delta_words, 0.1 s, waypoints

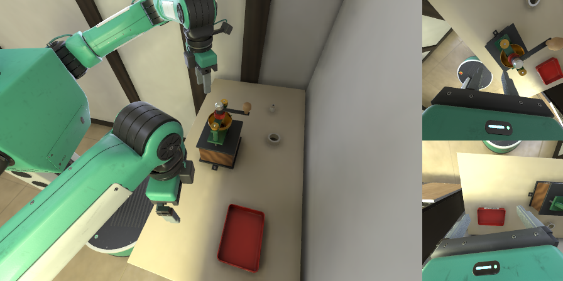R -99 407 166, 0 100 0, 7 0 100, 110. L -48 377 508, -2 100 0, 43 1 -90, 44. Base. Camera 1474, -5 80 60, 100 6 0

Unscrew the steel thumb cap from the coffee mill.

R right 0 L right 17 up 11 near 19 cw 28 tipright 1 B501500500
